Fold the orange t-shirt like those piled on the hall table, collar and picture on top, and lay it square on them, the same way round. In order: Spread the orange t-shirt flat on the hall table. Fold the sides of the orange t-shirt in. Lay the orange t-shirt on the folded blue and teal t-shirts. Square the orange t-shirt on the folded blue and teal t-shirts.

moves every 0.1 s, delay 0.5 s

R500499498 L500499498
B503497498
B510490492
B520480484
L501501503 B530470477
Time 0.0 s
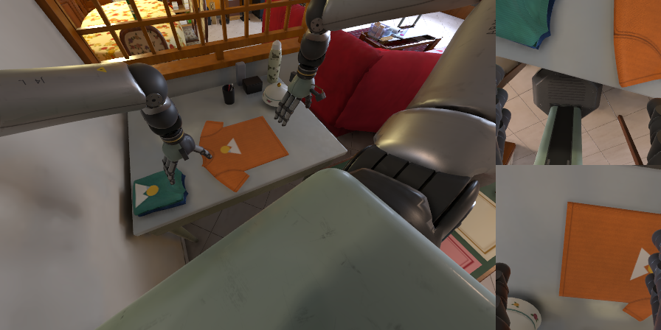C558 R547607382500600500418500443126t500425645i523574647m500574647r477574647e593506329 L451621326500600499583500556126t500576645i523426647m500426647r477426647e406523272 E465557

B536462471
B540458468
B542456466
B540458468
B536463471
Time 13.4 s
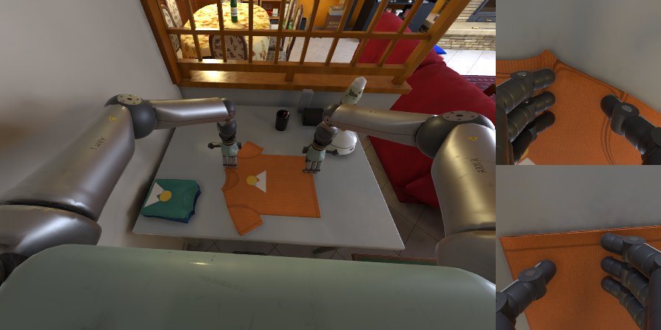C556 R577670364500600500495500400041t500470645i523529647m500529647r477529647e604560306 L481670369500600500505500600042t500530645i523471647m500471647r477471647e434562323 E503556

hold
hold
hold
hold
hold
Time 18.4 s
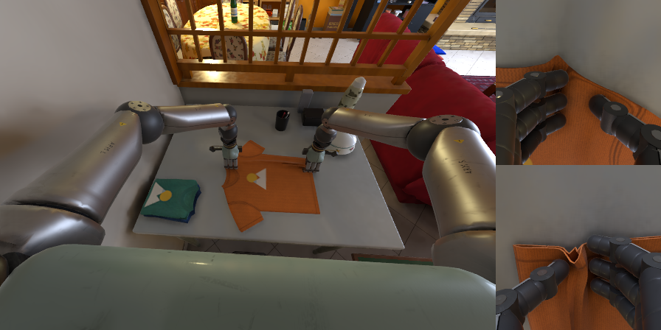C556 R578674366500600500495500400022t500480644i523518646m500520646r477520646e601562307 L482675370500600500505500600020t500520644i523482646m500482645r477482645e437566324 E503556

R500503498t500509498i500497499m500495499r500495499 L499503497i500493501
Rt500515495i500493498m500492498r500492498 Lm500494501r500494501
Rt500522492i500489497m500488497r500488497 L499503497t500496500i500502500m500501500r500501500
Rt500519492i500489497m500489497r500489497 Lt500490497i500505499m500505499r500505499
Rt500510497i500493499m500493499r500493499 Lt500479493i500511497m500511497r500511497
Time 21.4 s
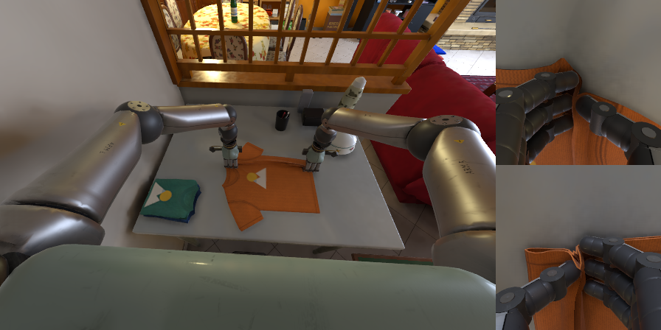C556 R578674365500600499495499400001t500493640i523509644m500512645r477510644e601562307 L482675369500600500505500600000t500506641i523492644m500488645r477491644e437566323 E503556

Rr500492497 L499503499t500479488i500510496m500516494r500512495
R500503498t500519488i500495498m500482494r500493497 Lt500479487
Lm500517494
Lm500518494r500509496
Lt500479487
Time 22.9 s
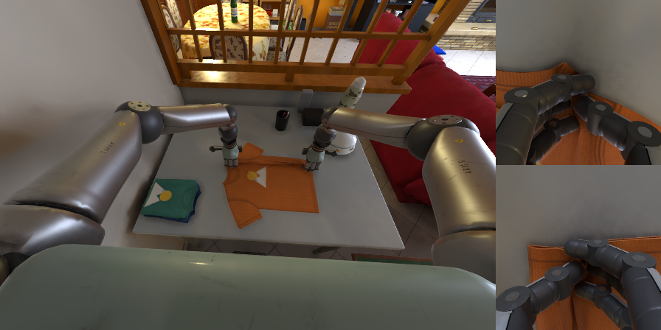C556 R578674366500600500495500400000t500496641i523497640m500514646r477501642e601562307 L482675370500600500505500600000t500505641i523505640m500487646r477497644e437565323 E503556

R500476498503501500500i500498500m500476491 L499476499502500500500
R500477499503501500500m500475490r500495498 L499477500503500499500m500524490
R499477500503500500500t500514491 L500477500503500499500t500484490i500501500r500507497
R500476501503500500500i500498500m500474489r500495499 L499477500503500500500
R499476500503500500500 L499476500504500500500i500501499r500508496
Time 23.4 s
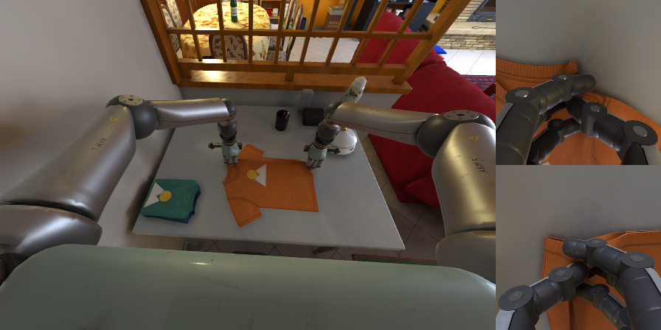C556 R578667365500600500495500400000t500501639i523496640m500516648r477500642e604558306 L482668369500600500505500600000t500498638i523506640m500485648r477500643e434561323 E503556

R499477500503500499500i500499499r500496498 L499477499503500500500t500484489i500501499m500526489
R499480500503500499500t500513492m500473489r500496498 L499480499503500500500
R500485500502500500500i500499500 L499485500
R500492500501500500500m500473488 L499491500501500500500
R499496500t500513491i500499500m500472488r500496498
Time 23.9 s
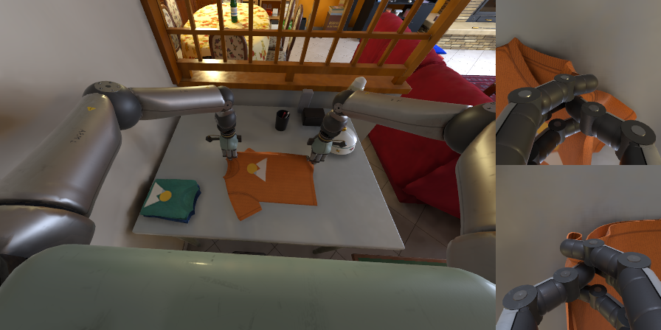C556 R578653366500600506494506400000t500505637i523494640m500517649r477496642e612550302 L482654370500600506506494600000t500498639i523507640m500484649r477501643e427552323 E503556

Rt500514491
hold
Ri500499500
Rt500514490m500471487r500496498
Rm500470487
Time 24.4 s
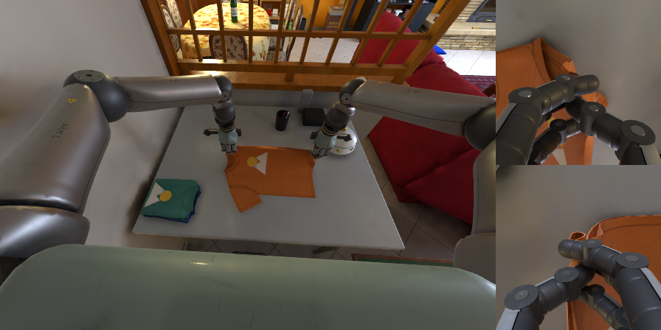C556 R578645366501599510494511401000t500506638i523492640m500517650r477495641e613547300 L482646370500599510506490599000t500498639i523508639m500484649r477502642e425549323 E503556

Ri500499499
R500498499 L499498499
R500495499501500500500i500499500 L499495500501500500500
R499491500502500500500 L499491500502500499500
R499487501503500500500t500514490 L499487500503500499500
R499483502504500500500 L498483502504500500500
R499480503505500500500 L498480503505500500500r500506497
R499477504505500499500t500515490e504488496 L498477504505499500500
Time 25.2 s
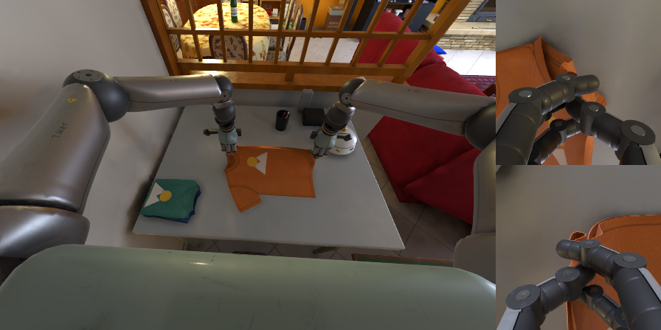C556 R578645366501599511495511401000t500506638i523491639m500517650r477494641e614546300 L482646370500599510506490599000t500498639i523508639m500484649r477502642e425548323 E503556

R499475504506500499500e502486497 L499475505506499499500
R499474505506500500500i500499500m500469487r500496499e503488496 L498474505506500499500
R498474506506500500500t500515489r500495498e502491497 L498474505506500500500
R498474507506500500500e501492498 L499474506506500500500i500501500
R499475507506500500500i500499499m500468486 L499475507506500499500
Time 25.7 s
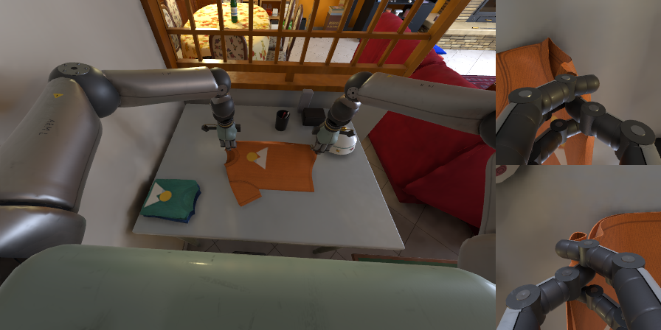C556 R578636368501598518495518402000t500506638i523490640m500517650r477494641e617542297 L481638372501598517506483598000t500497639i523508639m500484649r477503642e421543322 E503556

R499475507506500499500t500516489r500495498 L498475507506500499500
R498475508506500499500 L498475507506500500500e498486497
R498475508506500500500i500499500m500467486 L498475508506500500500
R499475508507500500500t500517488r500494497 L498475508507500499500
R499476508507500499500i500498500m500466485 L499476508507500499500
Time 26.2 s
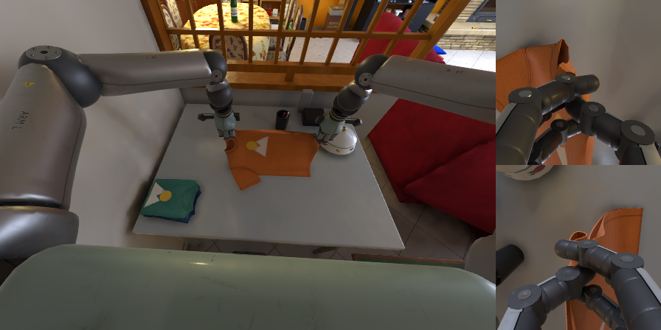C556 R577622372501596529495529404000t500507639i523490640m500517651r477493641e620536294 L481624376502596529505471596000t500497639i523508639m500484649r477503642e417536321 E503556

R498476509506500499500t500518487r500494497 L499476509506499500500
R499476510506501500500m500466485 L498476510507499500500
R499477511507501500500m500465485 L498477510507500500500
R499476512507500500500i500499500r500494497 L498476511507500499500
R499476512507500499500 L499476512507500499500
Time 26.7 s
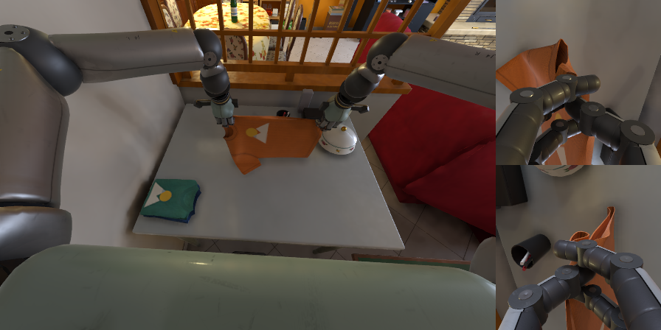C556 R577609378502592540495540409000t500507640i523488639m500518651r477492642e621532292 L481610382503592540505460592000t500497639i523509639m500484649r477503642e415530318 E503556

R499477511507500499500 L499478511506500500500
R499478511506500500500 L499478512506500500500
R500481511506500500500 L499481510506500500500
R499484510505500500500e497494501 L499484509505500500500
R500487507504500500500t500519485 L498487507504500499500
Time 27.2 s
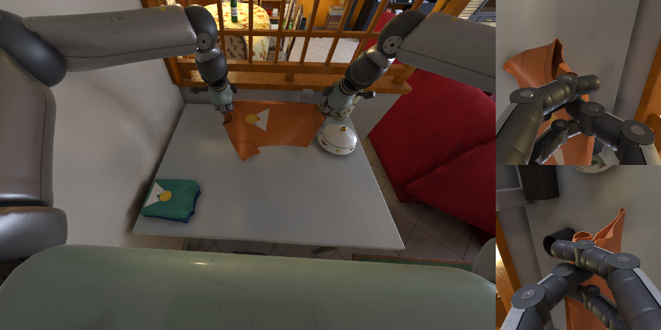C556 R576596385502586551495551414000t500506641i523487639m500518652r477491642e621529291 L480597388503586551504449586000t500497639i523509639m500484649r477504642e414525317 E503556

R500489505503500500500 L498490505503500499500
R499493503502500500500 L499493503502500500500
R499496500
hold
hold
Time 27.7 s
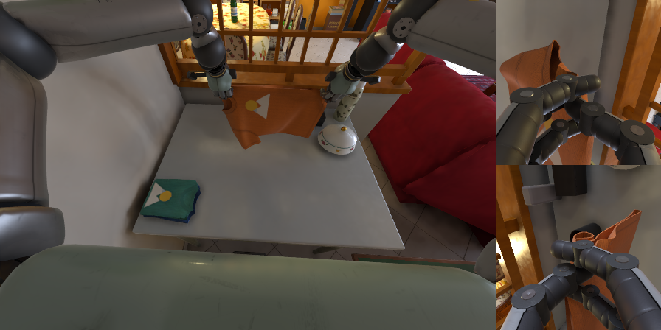C556 R576586391503580559496560420000t500506641i523486639m500518652r477491642e620526290 L480588395503580559504441580000t500497639i523509639m500484649r477504642e414522316 E503556

L499499498
hold
hold
hold
hold
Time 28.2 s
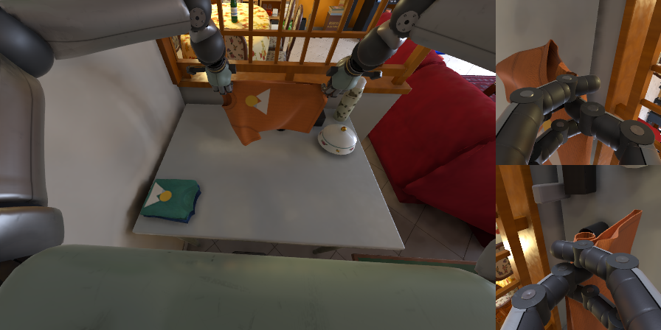C556 R576584393503579561496561421000t500505641i523486639m500518652r477491642e620525290 L480585397503579561504439579000t500497639i523509639m500484649r477504642e414521316 E503556

hold
hold
hold
hold
hold
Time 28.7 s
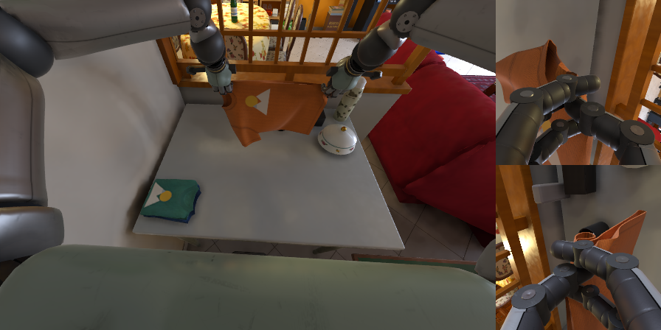C556 R576584393503579561496561421000t500506641i523486639m500518652r477491642e620525290 L480585397503579561504439579000t500497639i523509639m500484649r477504642e414521316 E503556

R499502496 L499501496
R499504494 L499504494
R499507491 L498507491
R499508489499501499500 L498509489
R498511486t500519485 L498511486499500500500e498502500
R497512484499500500500 L498512483498500500500
R498515481499500500500 L498514480
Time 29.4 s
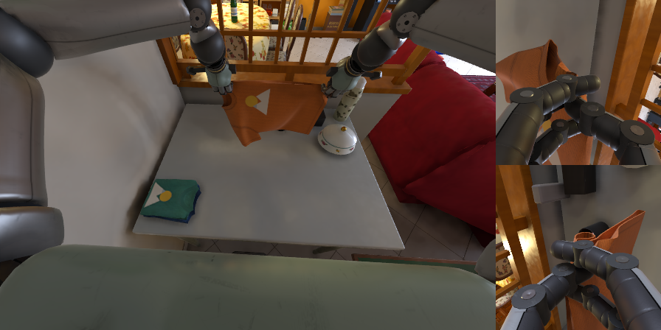C556 R576585392503579561496561421000t500506641i523486639m500518652r477491642e621526290 L480586396503579561504439579000t500497639i523509639m500484649r477504642e414522316 E503556

R499516478498500500500 L499516478499499500500
R498516476498500500500 L499516476498499500500e497501499
R498515475498500500500 L498516475498500500500e497495497
R498514473498500500500 L497514474498500500500e496496497
R498513472498500500500 L497513473498500500500e497501499
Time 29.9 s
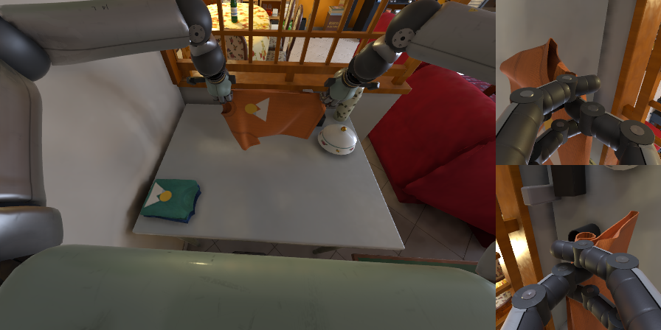C556 R576591385504580560496560420000t500506641i523486639m500518652r477491642e624528288 L480592389503580560504440580000t500497639i523509639m500484649r477504642e411523315 E503556

R497513473498500500500 L498514473498500500500e497504500
R497514473498500500500 L498515473497500500500e499498499
R498515474498500500500 L498516474e502494499
R499516476498501500500 L499515475498500500500e501497500
R498518476497500500500 L498517475497500500500
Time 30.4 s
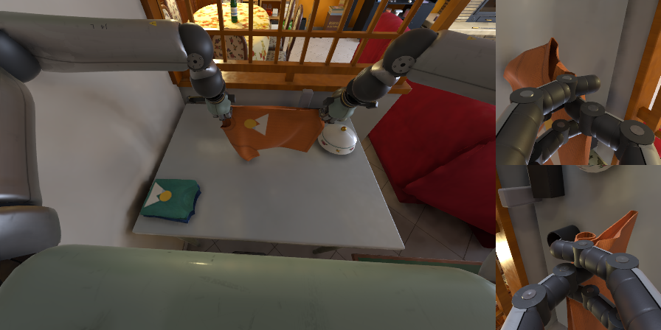C556 R575600372504582557496557418000t500506641i523486639m500518652r477491642e628532283 L479601376503582558504442582000t500497639i523509639m500484649r477504642e409522314 E503556

R498518476497500500500 L498519477497500500500
R498519477497500501500 L498521478498500500500
R497519479 L498520479498500500500
R498520479498500500500 L498520479497500500500
R498521478497500500500e501504499 L498521478497500500500
